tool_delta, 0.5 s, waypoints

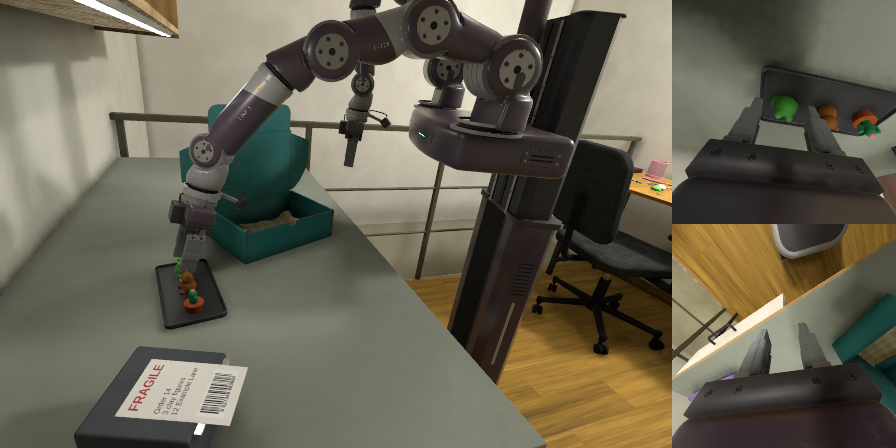R 65 264 1091, -6 100 0, -7 0 -100, 40. L -267 378 624, -25 96 -15, 50 0 -87, 59. Base. Camera 413, 4 40 91, 100 -9 0

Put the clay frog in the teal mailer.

R500500500500500500500 L503500512500500500497 B500500500
